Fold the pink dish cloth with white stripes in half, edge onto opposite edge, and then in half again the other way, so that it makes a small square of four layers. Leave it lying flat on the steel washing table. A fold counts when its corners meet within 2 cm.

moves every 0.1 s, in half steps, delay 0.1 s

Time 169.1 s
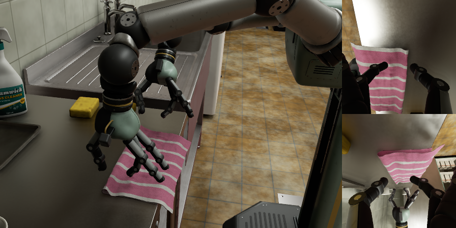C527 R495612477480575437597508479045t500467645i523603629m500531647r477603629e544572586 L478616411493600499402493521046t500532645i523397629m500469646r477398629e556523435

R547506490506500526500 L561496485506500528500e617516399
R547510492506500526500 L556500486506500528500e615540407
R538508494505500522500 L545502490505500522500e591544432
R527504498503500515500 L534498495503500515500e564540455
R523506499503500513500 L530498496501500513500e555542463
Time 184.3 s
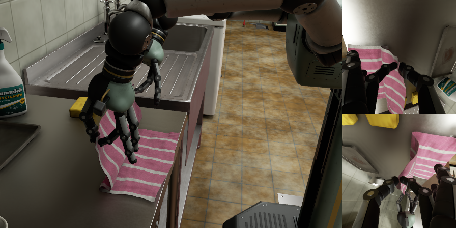C527 R478597480464573442593530480000t500491646i523578645m500508648r477577645e545558582 L467599412472596505406472520000t500507646i523413642m500490648r477422645e562521431

R518460500 L520458500499500496500
R523448497 L525446497497500495500
R525444497 L523444497497500495500
R521442499498500500500 L516444500499500496500
R515450499 L512452501
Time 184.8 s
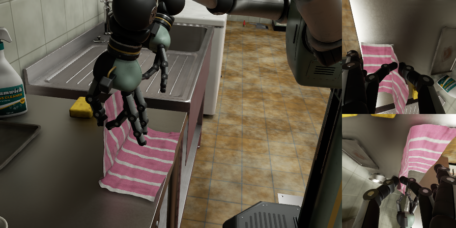C527 R482584479464573442593530480000t500491646i523578645m500508648r477577645e545552582 L472586411476597503405476520000t500507646i523413641m500490648r477422645e563514436

R510464500498498502500 L508462500
R508480500 L506478499
R506490501 L505490503
hold
hold
